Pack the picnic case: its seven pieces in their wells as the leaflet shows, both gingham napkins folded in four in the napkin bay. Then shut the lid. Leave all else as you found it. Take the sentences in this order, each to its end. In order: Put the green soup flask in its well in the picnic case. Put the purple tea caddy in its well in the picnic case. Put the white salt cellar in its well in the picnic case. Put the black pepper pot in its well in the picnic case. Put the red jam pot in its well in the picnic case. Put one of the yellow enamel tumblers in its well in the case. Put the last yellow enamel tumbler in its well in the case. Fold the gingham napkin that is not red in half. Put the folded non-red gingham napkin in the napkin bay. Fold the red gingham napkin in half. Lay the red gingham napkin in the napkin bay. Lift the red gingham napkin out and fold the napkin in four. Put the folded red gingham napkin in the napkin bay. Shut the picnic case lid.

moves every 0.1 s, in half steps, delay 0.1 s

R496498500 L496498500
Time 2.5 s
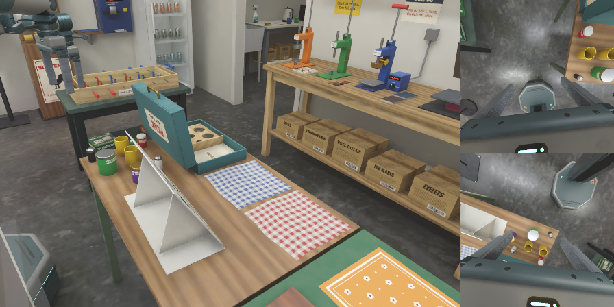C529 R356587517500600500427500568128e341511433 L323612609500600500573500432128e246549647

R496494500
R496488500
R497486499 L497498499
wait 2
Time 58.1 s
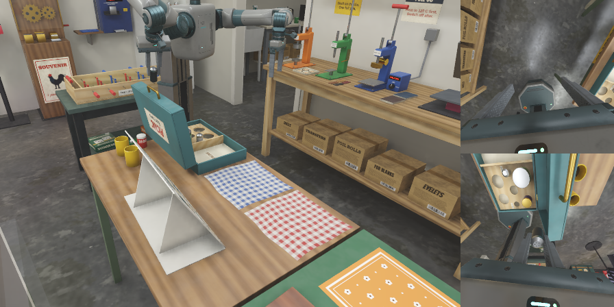C529 R420596597482591539408498461031e379494626 L564612672500600500456500410128e578549756

R564600560489506492500
R557604559488504493500
R550608558485500492500
R546610558485498492500
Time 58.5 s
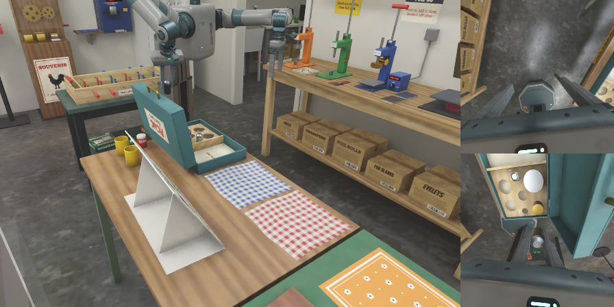C529 R432616608487594532407499464031e384498619 L564612672500600500456500410128e578549756

R542612555485496492500
R537612553485496492500
R533614551485494492500
R530614548485494492500e540584436
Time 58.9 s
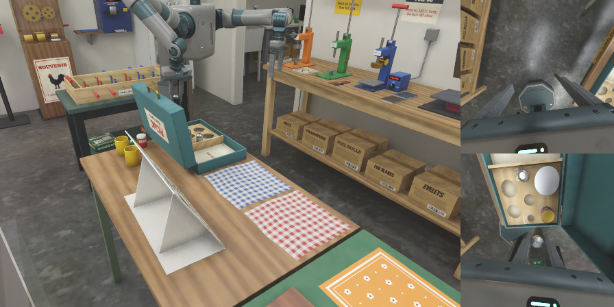C529 R439634616489597524408499461031e389504612 L564612672500600500456500410128e578549756

R525618543488494493500
R518614533490496494500
R510598520
R503572510
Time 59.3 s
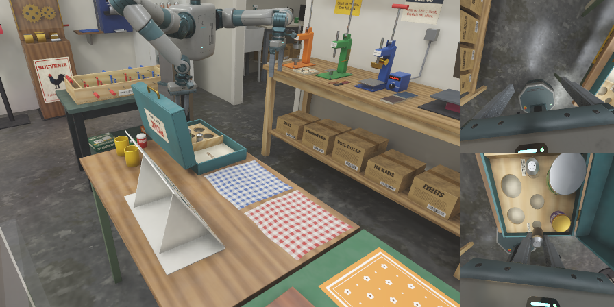C529 R443656623492598517409500458031e395521601 L564612672500600500456500410128e578549756

R500540504
hold
hold
hold
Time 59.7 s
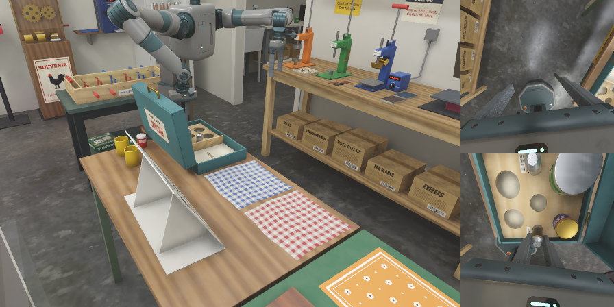C529 R443663624493598516409500458031e393533598 L564612672500600500456500410128e578549757

hold
R498504501
R500512500
R500516500
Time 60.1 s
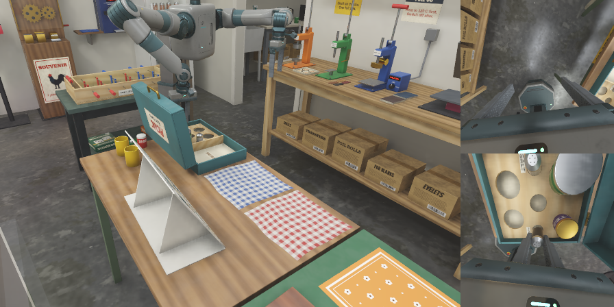C529 R443664623493598516409500458031e393533598 L564612672500600500456500410128e578549757

R499516503
R499520503
R499526503
R499528503
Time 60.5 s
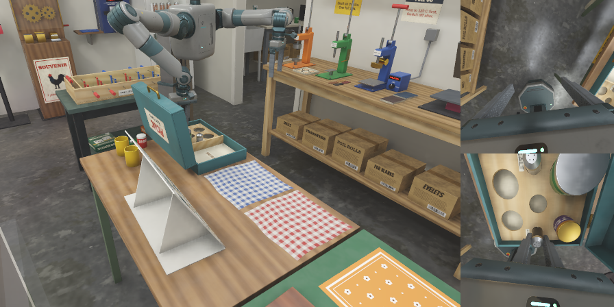C529 R443667623493598516409500458031e393538597 L564612672500600500456500410128e578549757

R498526501
R499518503
R499508503
hold
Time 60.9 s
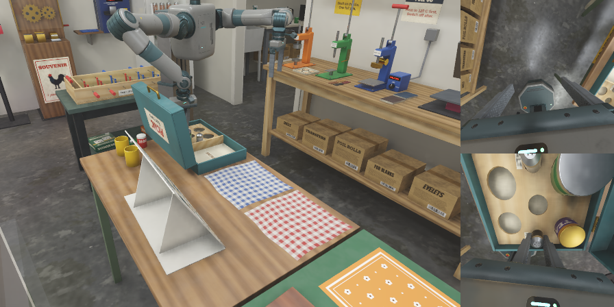C529 R443672623493598516409500458031e392544596 L564612672500600500456500410128e578549757

hold
R499498503500500500513
hold
hold
hold
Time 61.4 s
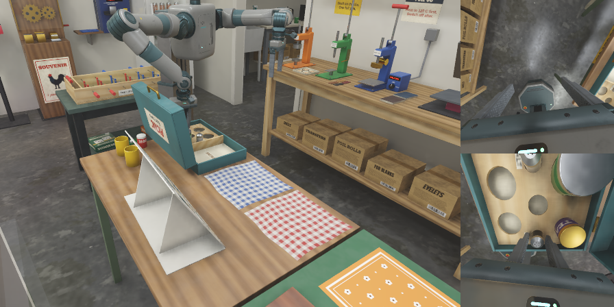C529 R443672623493598516409500458044e391544596 L564612672500600500456500410128e578549757

R499492503
R499470503
R497440504
R484410508503506501500e523380520
R468392516505514502500e522348536
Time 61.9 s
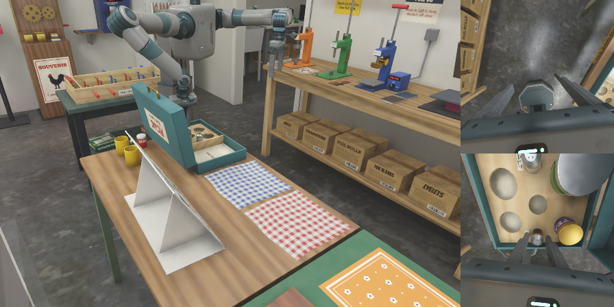C529 R443668623493598516409500458044e392539597 L564612672500600500456500410128e578549757

R446386521509524505500
R429390527512530503500
R413400526515534504500
R403408524518536505500
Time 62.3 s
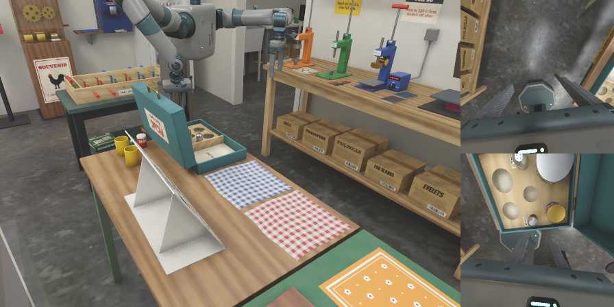C529 R433646627494597523404500472044e393505610 L564612672500600500456500410128e578549757

R396418519518538505500
R390424515520538504500
R384436509521540501500
R381444502522540500500e402492587
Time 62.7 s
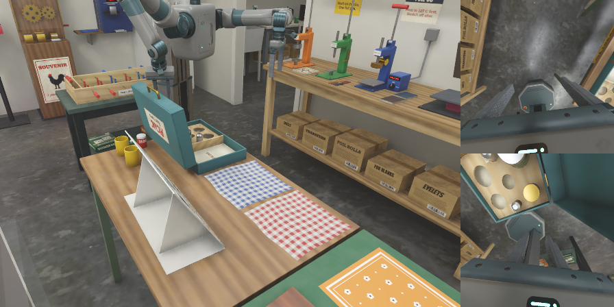C529 R415632629499594533400500495044e377493628 L564612672500600500456500410128e578549756

R380458491523540498500
R381470477523540498500
R383488463521540497500
R391506448517540498500
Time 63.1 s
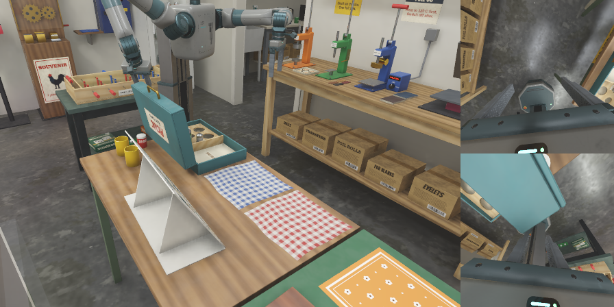C529 R394625627511589544402502521044e362496640 L564612672500600500456500410128e578549756

R413530429511540499500
R436552413505536502500
R469572402500532504500e493584439
R494584399495528507500
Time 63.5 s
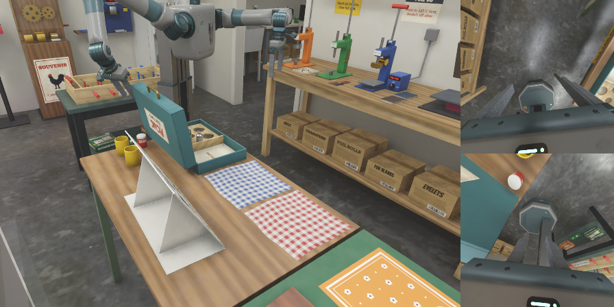C529 R381629616523586546409502542044e358504637 L564612672500600500456500410128e578549756

R521588401492526506500
R539586406492524506500
R560582413495526504500
R574578427498530501500
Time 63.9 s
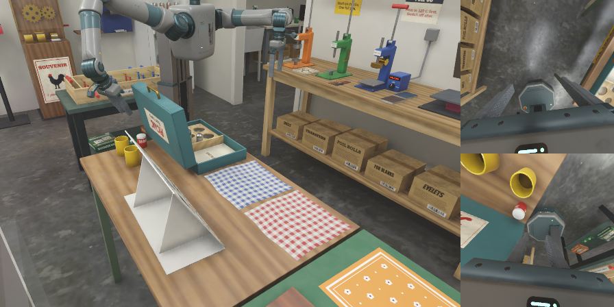C529 R382644598528588540418501557044e359519625 L564612672500600500456500410128e578549757

R569570454502526499500
R553560481503520496500
R530536499503512496500
R512516503
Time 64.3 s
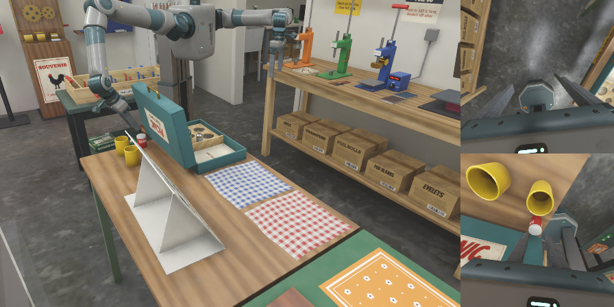C529 R394657588534587536427500569044e364531616 L564612672500600500456500410128e578549757

hold
hold
hold
R499498503498500501530
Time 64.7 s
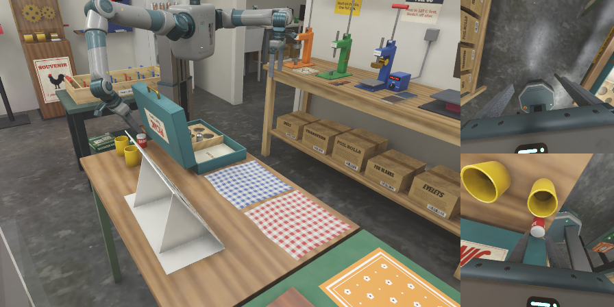C529 R395659588536586535429500571044e364532615 L564612672500600500456500410128e578549757

hold
hold
R499498503500500500500
R502502504
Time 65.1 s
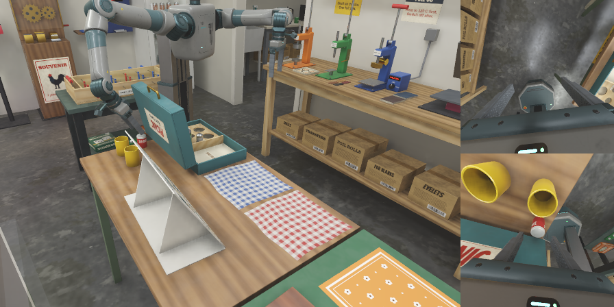C529 R395659588535587535429500571074e364532615 L564612672500600500456500410128e578549757

R506522508
R511542513
R513558518
R513560518
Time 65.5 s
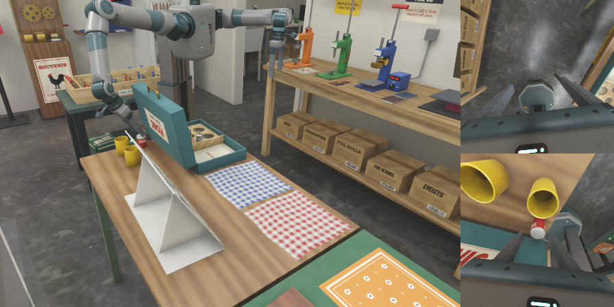C529 R397664589536587535429500571074e365536613 L564612672500600500456500410128e578549757

R510550517e510536484
R508538512e509530487
R503520507e504518494
hold
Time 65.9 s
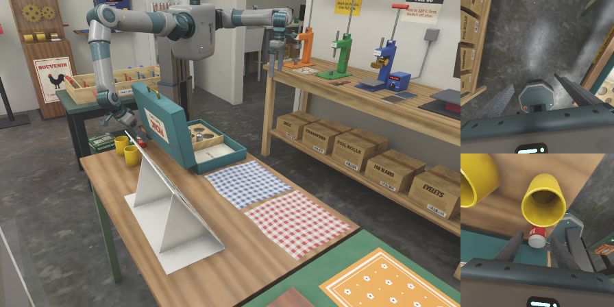C529 R398673591536587535429500571074e367541611 L564612672500600500456500410128e578549757

hold
hold
R499498503500500500460
R499498503500500500460
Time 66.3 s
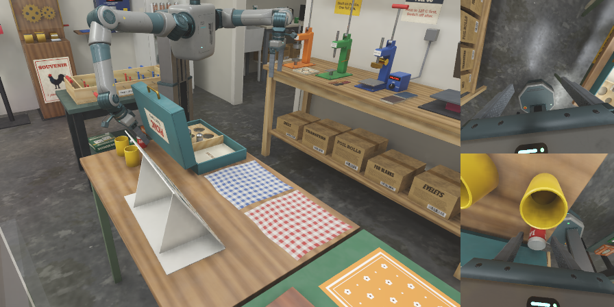C529 R399674592536587535429500571074e367542610 L564612672500600500456500410128e578549757

R499498503500500500460
R499498503500500500490
R499496503500500500490
R494486496500500500490
R484474494498498501500
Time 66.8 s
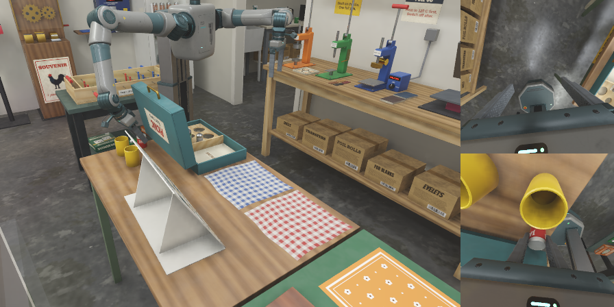C529 R399674592535587535429500571043e367542610 L564612672500600500456500410128e578549757

R459462502495490504500
R433454519493480508500
R411456545487470511500
R403464566485464511500
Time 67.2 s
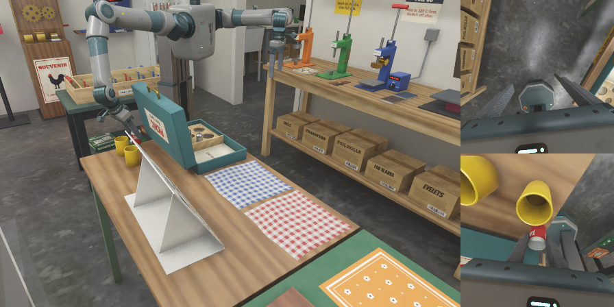C529 R388667594528589535423500563043e364533615 L564612672500600500456500410128e578549757

R405470583484462512500e476430547
R414470588483460510500e479432548
R428464590485460510500e485432547
R444456587487458506500
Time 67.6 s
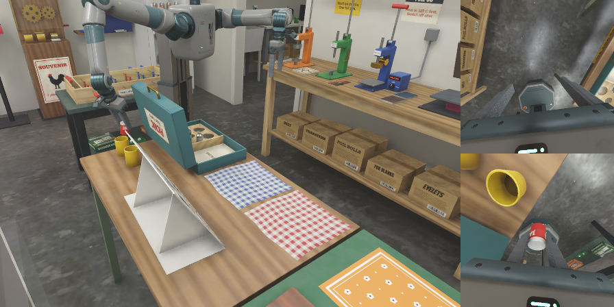C529 R374663606516594530411500546043e360524621 L564612672500600500456500410128e578549757

R468444582491456504500
R492432575495456503500
R518422565500456500500
R540414556504456500500
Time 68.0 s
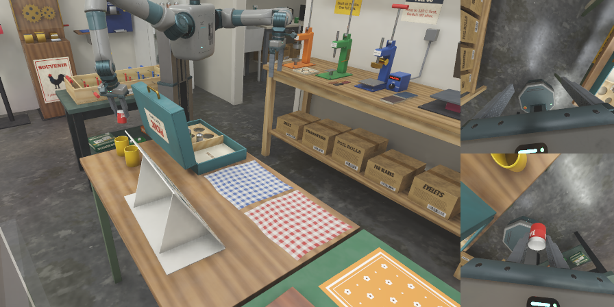C529 R369653620505596527402500520043e361509629 L564612672500600500456500410128e578549757

R561412544508456498500
R577414536511456499500
R592422525511456499500
R602432518511456499500e558456492
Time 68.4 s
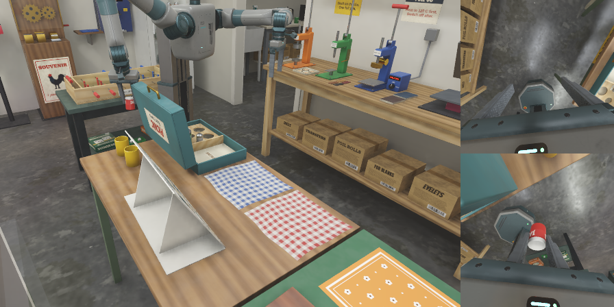C529 R381638627497595532400499493043e370495633 L564612672500600500456500410128e578549756

R611444509509458500500e558472481
R614458503507458501500
R616474493506456499500
R616488487506456499500
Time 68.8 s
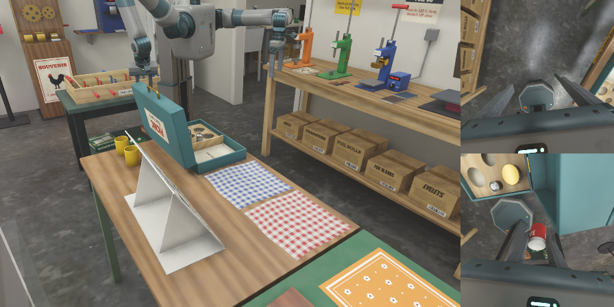C529 R400628628486593534406498466043e382488630 L564612672500600500456500410128e578549756

R615502480506456499500
R610512476504458500500
R603522470504458500500
R598528469504456500500
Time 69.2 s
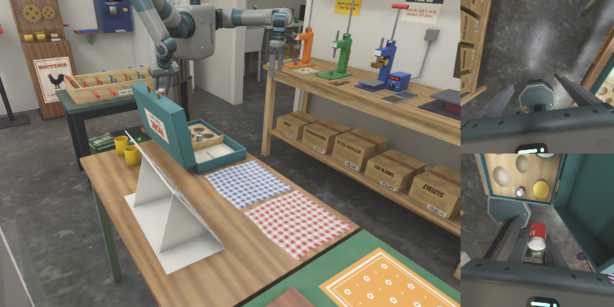C529 R420629624476591532419499441043e394492619 L564612672500600500456500410128e578549756

R590536466505456502500
R585540464504456503500e575582429
R578546460504458505500
R573550458504458505500e575592440
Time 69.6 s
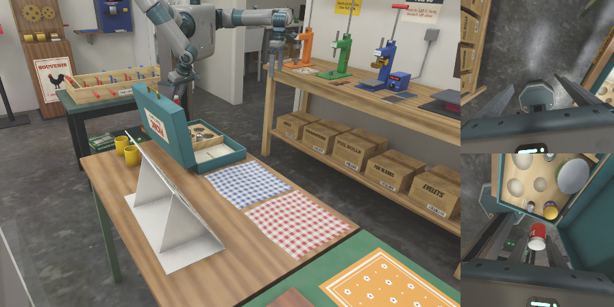C529 R438636616463589526441500419043e410509602 L564612672500600500456500410128e578549756

R565554460504458505500e575588448
R559556461502460504500
R548568466502464504500
R540582472502466504500
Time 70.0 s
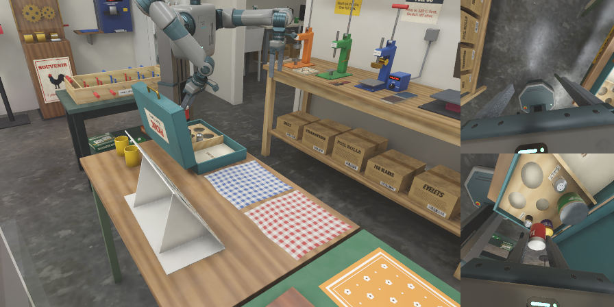C529 R448645610455587519460500408043e421520596 L564612672500600500456500410128e578549757

R528590480501474502500
R515582490
R505560497
R498532501
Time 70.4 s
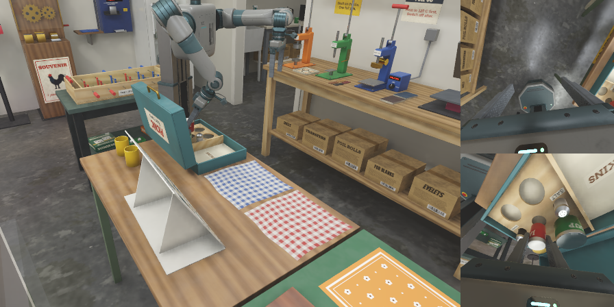C529 R453662606451586514473500404043e439532592 L564612672500600500456500410128e578549757

hold
hold
R499496503
hold
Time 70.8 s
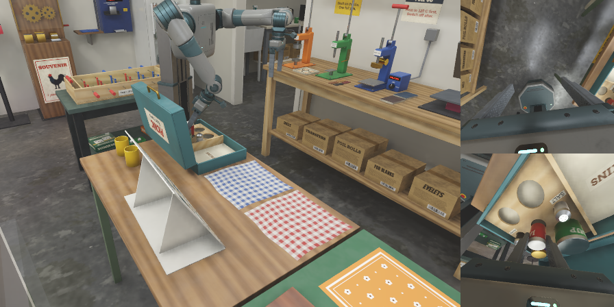C529 R453663606452587514473500404043e439533592 L564612672500600500456500410128e578549757

hold
hold
R499496503
hold
R499496503
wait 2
R499504503
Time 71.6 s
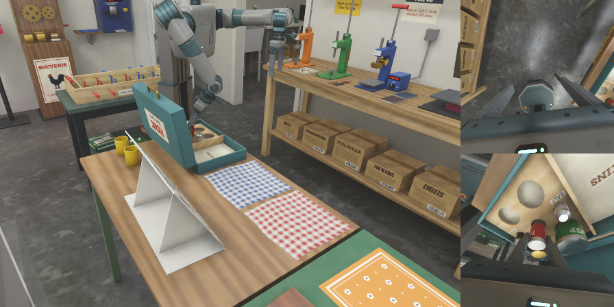C529 R453663606452586513473500404043e439533592 L564612672500600500456500410128e578549757

R499510503
R499514503
R501516502
R499520503
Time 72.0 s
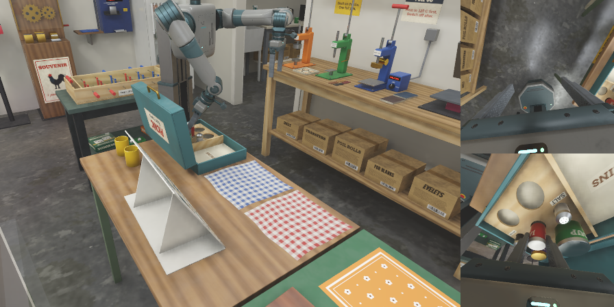C529 R453666606451586514473500404043e441535592 L564612672500600500456500410128e578549757

R499526503
R499528503
R499526503
R499516503
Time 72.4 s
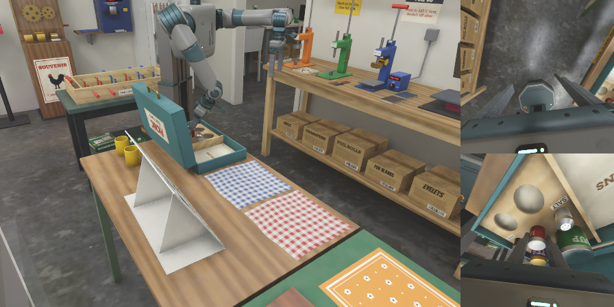C529 R453670606451586514473500404043e443537591 L564612672500600500456500410128e578549757

hold
hold
hold
R497498504500500500513
hold
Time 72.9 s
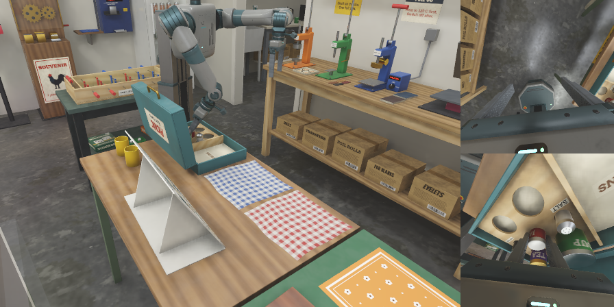C529 R453672606452587513473500404043e444539591 L564612672500600500456500410128e578549757

hold
hold
R499482503
R499454503
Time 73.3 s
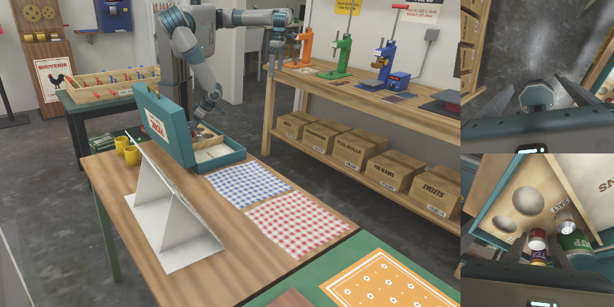C529 R453672606452586514474500404056e444539591 L564612672500600500456500410128e578549757

R497420504
R492392506499498498500
R484376508498498496500
R477372509498498496500
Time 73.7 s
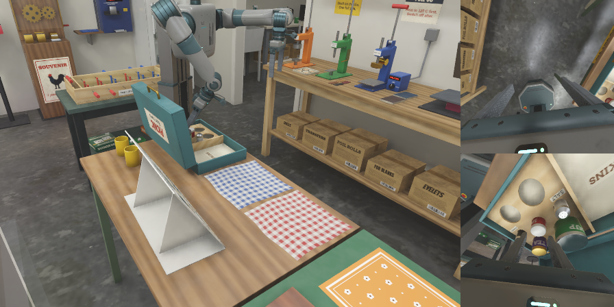C529 R452658606453587513474500403056e437531592 L564612672500600500456500410128e578549757

R472372507498498496500e425410534
R466374503499496498500e433408541
R462374498
R454378493499498498500
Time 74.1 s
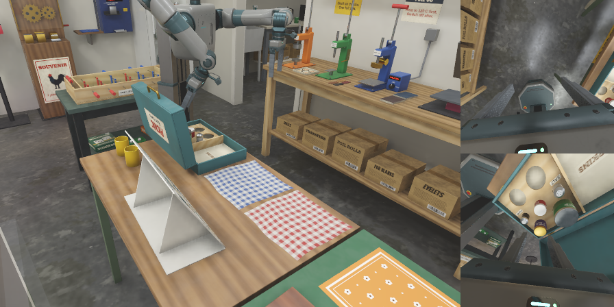C529 R447636607456589511476500403056e421515598 L564612672500600500456500410128e578549757

R447380486
R437386475499500498500
R427392464499500498500e420432569
R419402452498500496500
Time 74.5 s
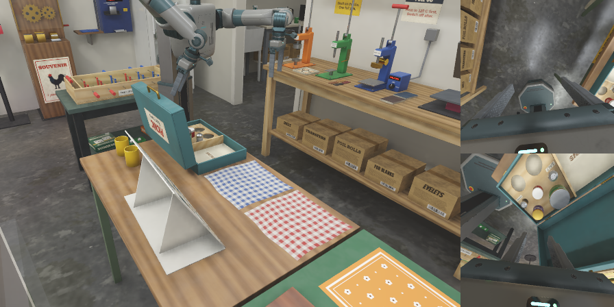C529 R438616604458590511476500403056e405501608 L564612672500600500456500410128e578549757

R415412443498498496500
R408426433497498495500
R403442427497498493500
R400458421496498491500
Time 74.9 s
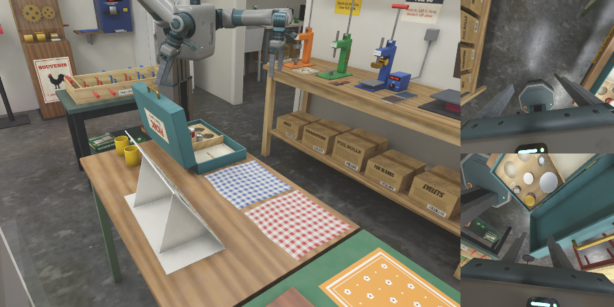C529 R423601593462592510477501403056e389492621 L564612672500600500456500410128e578549756

R397472419494494487500
R395490420494492483500
R395510424494488478500
R398536431494486474500
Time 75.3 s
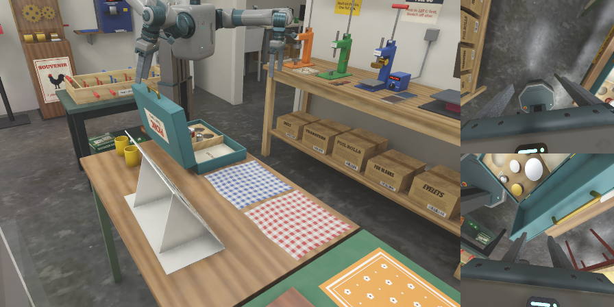C529 R404598577473596506481501402056e371496631 L564612672500600500456500410128e578549756

R404562444492484470500
R417586462492484469500
R431602477492488470500e440564513
R445614491495492471500e453562505
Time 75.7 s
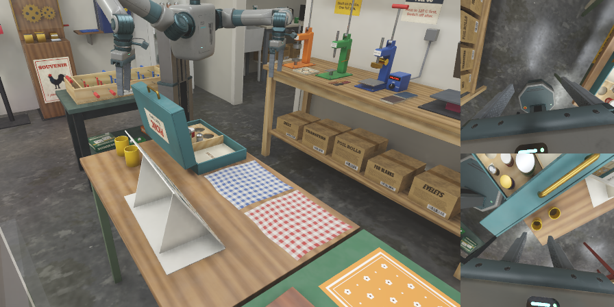C529 R390610569489599502489501401056e360504635 L564612672500600500456500410128e578549757

R452620501496494473500
R460622510495498476500
R468624516496500478500
R473624517497502479500
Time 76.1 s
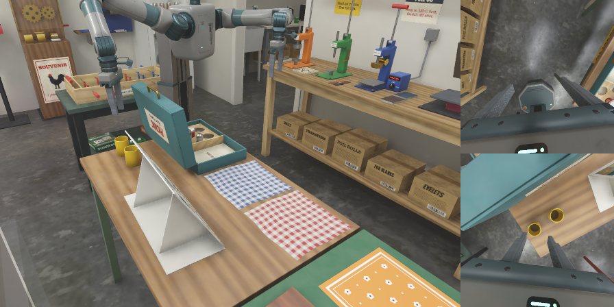C529 R382632569506600500492500400056e351516636 L564612672500600500456500410128e578549757

R479620517497502484500
R489602514498502487500
R494574512498500492500
R499540507
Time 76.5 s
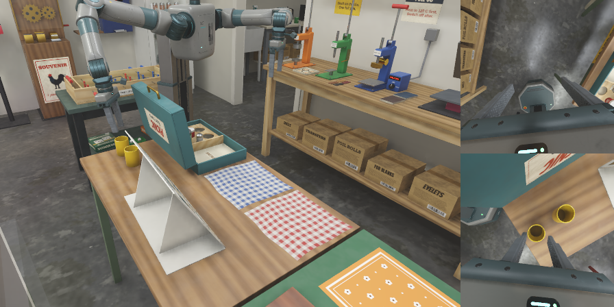C529 R379652572516599499491500400056e347529634 L564612672500600500456500410128e578549757

hold
hold
hold
hold
R499498503500500500534
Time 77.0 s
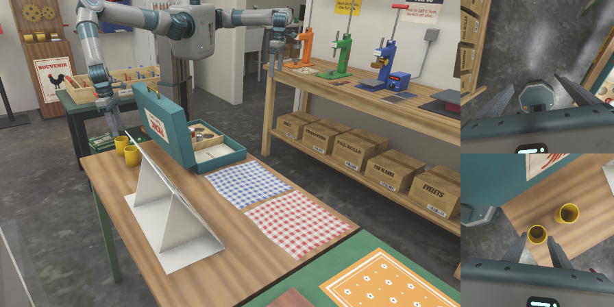C529 R379656572517599498491500400056e346532633 L564612672500600500456500410128e578549757

hold
R499498503
hold
R501504502
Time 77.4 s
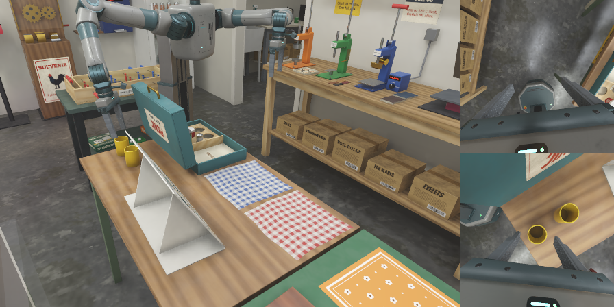C529 R379656572517599499491500400090e346532633 L564612672500600500456500410128e578549757

R503524501e501526488
R505546502e508532479
R505558502e509542473
R505558502e512536474
